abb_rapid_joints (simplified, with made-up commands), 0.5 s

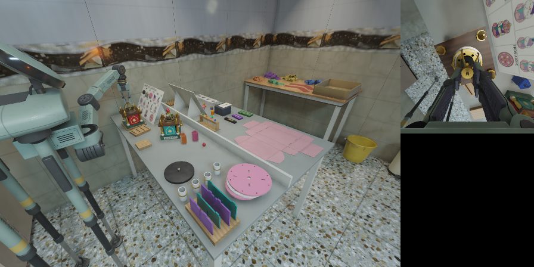R joints -82 110 77 49 84 112 -40, 574 526 218, 0 1 -100, 94 -33 0, 22. Torso joints 573. Base. Camera 266 -894 663, 51 70 -51, 79 -61 -4
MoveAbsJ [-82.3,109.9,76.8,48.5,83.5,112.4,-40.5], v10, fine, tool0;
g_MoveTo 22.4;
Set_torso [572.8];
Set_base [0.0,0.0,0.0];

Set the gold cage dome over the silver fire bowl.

MoveAbsJ [-83.0,108.9,76.9,50.3,83.5,111.6,-41.3], v30, fine, tool0;
g_MoveTo 14.5;
Set_base [0.2,-0.2,0.0];
